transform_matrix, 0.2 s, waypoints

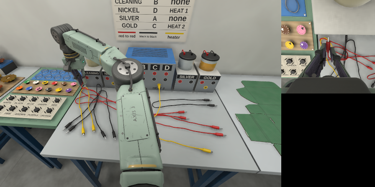R 788 354 884, 4 0 -100, 0 -100 0, 11. Base. Camera 240 5 1301, 75 5 -66, 6 -100 0
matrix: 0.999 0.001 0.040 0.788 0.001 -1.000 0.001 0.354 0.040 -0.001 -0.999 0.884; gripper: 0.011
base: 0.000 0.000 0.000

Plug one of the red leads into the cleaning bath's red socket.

matrix: 0.999 0.000 0.040 0.806 0.000 -1.000 0.002 0.353 0.040 -0.002 -0.999 0.884; gripper: 0.000
